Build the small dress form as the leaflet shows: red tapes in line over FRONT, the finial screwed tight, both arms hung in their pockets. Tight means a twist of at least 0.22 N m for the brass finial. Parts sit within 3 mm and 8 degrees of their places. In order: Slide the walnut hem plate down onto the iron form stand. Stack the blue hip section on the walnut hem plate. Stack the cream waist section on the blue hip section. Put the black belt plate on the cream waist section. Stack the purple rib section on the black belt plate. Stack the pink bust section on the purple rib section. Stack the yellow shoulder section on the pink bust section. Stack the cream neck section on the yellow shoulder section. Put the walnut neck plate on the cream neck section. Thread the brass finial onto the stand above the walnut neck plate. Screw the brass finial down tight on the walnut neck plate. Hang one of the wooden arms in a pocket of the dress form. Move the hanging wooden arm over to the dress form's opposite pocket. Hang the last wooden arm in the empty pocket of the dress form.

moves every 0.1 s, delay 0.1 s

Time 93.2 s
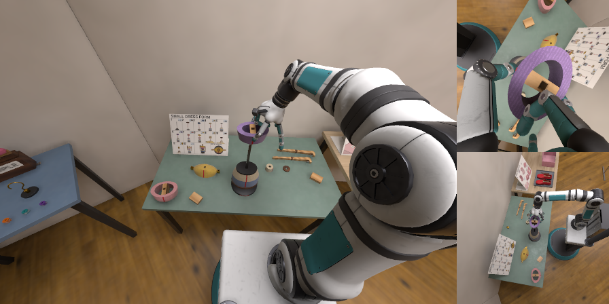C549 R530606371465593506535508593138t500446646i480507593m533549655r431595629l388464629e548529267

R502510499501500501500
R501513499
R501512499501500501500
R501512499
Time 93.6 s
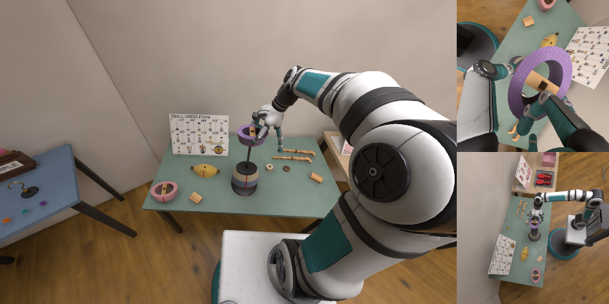C549 R530610371464593507535507593138t500446646i480507593m533549655r431595629l388464629e548529268

R501510499501500500500
R501510499
R501511498
R501512499500500501500
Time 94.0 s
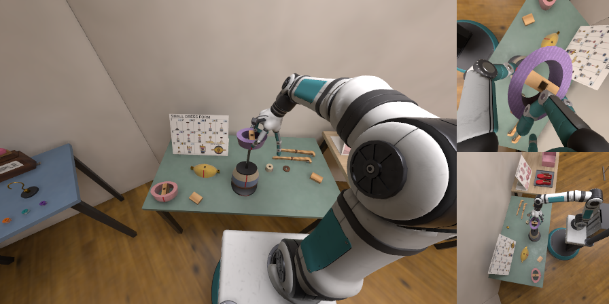C549 R530615371464593507535506593138t500446646i480507593m533549655r431595629l388464629e548529269

R502513499500500502500
R502517499500500505500
R502521499501500508500
R502524499501500509500
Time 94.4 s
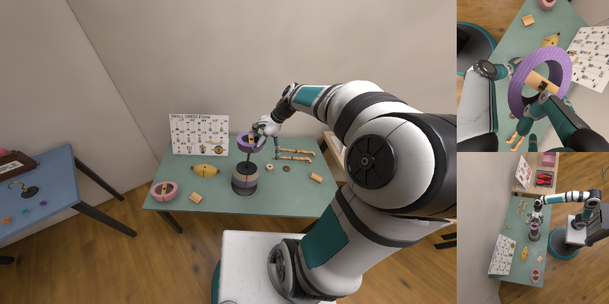C549 R530622371459591507535508593138t500446646i480507593m533549655r431595629l388464629e548530271

R502526499501500508500
R502530499501500505500
R502535499
R501541499
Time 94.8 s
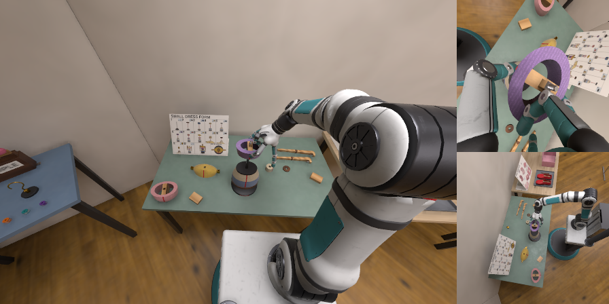C549 R530635371451587508534510594138t500446646i480507593m533548655r431595629l388464629e550531277

R501545499
R501545499
R502542499
R502533499
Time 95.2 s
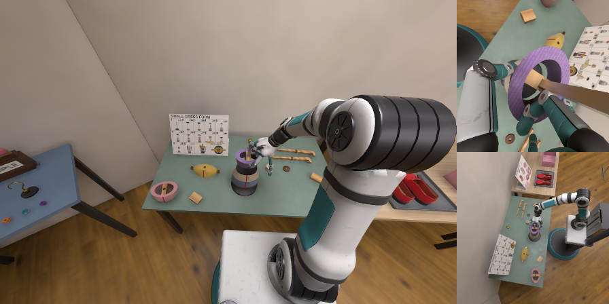C549 R530654371451587508533510594137t500446646i480507593m533548655r431595629l388464629e551534287

R501524499500500500500
R501516499
R501512499
R501506499
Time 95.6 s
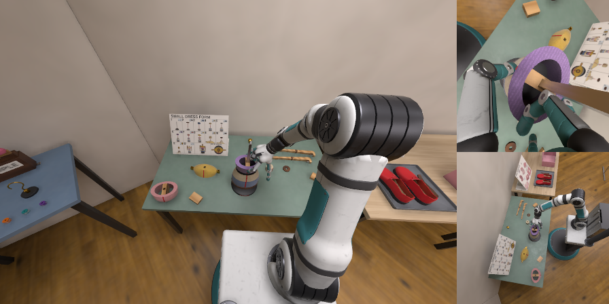C549 R530664371451587508533511594138t500445646i480507593m533548655r431595629l388464629e552537295

hold
hold
Rt500483500m507510499
Rt500478499m513516497
Rt500475497m513516496
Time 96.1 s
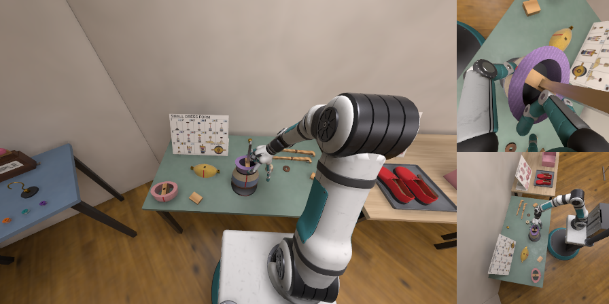C549 R531665371451587508533511594140t500443647i480507593m534549655r431595629l388464629e552538296

Rt500488499m505506497
Rt500495501m505506497
Rt500499502m505506496
Rt500497501
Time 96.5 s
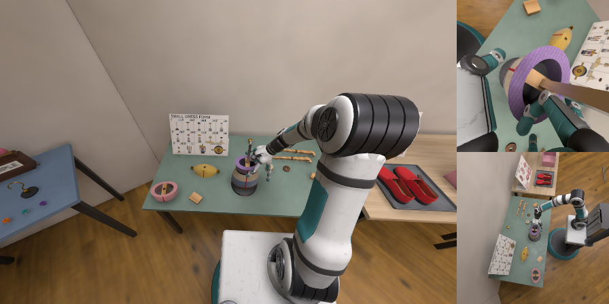C549 R531665371451587508533511594158t500420646i480507593m546564651r431595629l388464629e552538296

Rt500496500m504506496
Rt500497500m502503497
Rm501501498
Rm499498499
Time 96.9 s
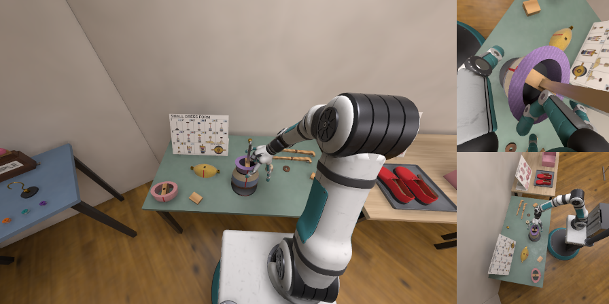C549 R531665371451587508533511594158t500416646i480507593m550569648r431595629l388464629e552538296

hold
R501498499
R501490499
R501481498
R504473491499504500500
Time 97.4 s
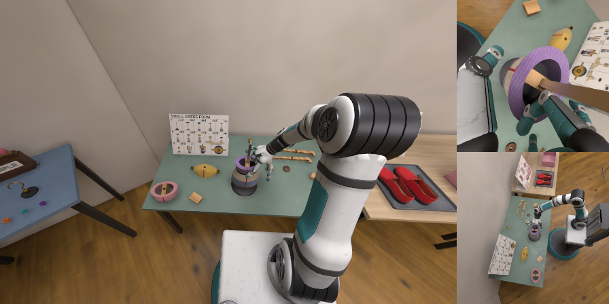C549 R531664371451587508533511594158t500416647i480507593m549567647r431595629l388464629e552537295

R507470482496510501500
R509474467493519502500
R508483454490525502500
R498492448490526501500
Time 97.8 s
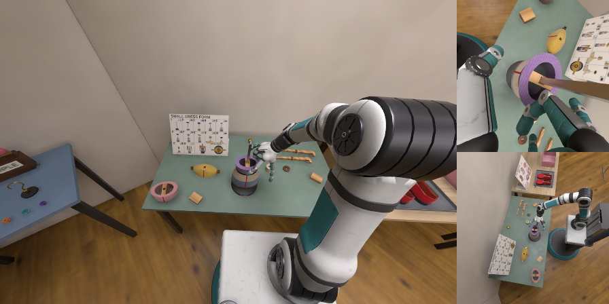C549 R533653364451586511547516587158t500416647i480507593m549567647r431595629l388464629e551532281

R484498449491521500500
R468501456493511498500
R455502466496501496500
R446503477499492495500
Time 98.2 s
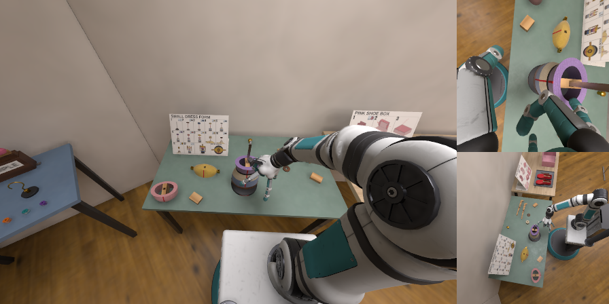C549 R527651344455588514570525566158t500416647i480507593m549567647r431595629l388464629e547528259

R442504486500487494500
R440507494501484493500
R439512501502484493500
R440517505502485494500
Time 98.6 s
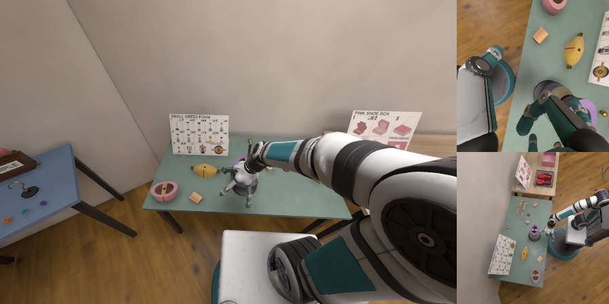C549 R503654337463592508562519576158t500416647i480507593m549567647r431595629l388464629e546528258

R441520507502486495500
R442523508502487495500
R443525509503488495500
R444527510504489496500
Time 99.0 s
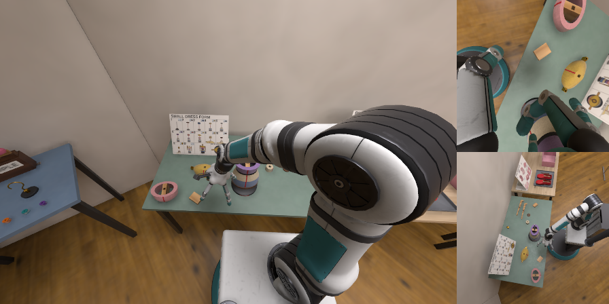C549 R475664339472596503545510589158t500416647i480507593m549567647r431595629l388464629e531533279

R445527511504490497500
R445527512505491498500
R445528512505491498500
R445528513506492499500
